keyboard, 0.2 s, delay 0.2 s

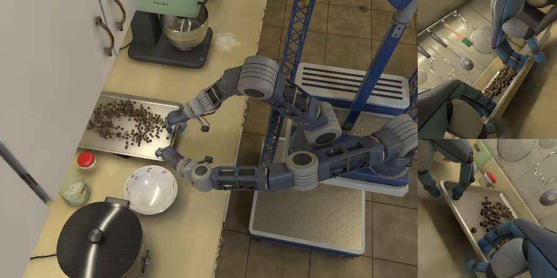R -145 1309 832, -17 98 -1, -98 -17 -7, 22, tips 15 18 104, 19 54 105, 6 52 104, -12 53 103. L -172 1309 722, -43 82 38, 63 58 -51, 17, tips 10 -20 104, 17 -50 106, 3 -51 104, -9 -60 103. Camera 1341, -1 86 52, 100 1 0

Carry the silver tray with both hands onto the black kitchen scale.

R> d7 r6 z22 index 0 -5 2 middle -1 2 0 L> d6 r6 s5 z24 thumb 1 -1 0 index 1 1 0 middle 0 -2 0
